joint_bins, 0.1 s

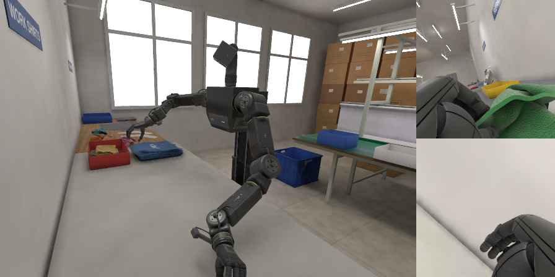R joints 78 71 -96 127 18 -55 81, 526 -253 224, 35 1 -94, 94 2 35, 44, tips 12 11 104, 18 68 105, 3 68 105, -11 68 102, -23 70 92. L joints 10 36 -10 60 -52 -57 134, 496 629 41, 51 56 -65, 7 -79 -61, 0, tips 13 -36 102, 18 -49 105, 3 -47 104, -11 -44 102, -23 -45 92. Torso joints 791. Base. Camera 719 926 514, -49 -84 -24, -87 49 3

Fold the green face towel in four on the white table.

128 123 128 127 134 126 124 139 128 128 128 128 128 128 128 128 128 128 128 128 128 128 128 122 132 131 140 135 127 120 0 128 128 128 128 128 128 128 128 128 128 128 128 128 128 128 128 128 128 128
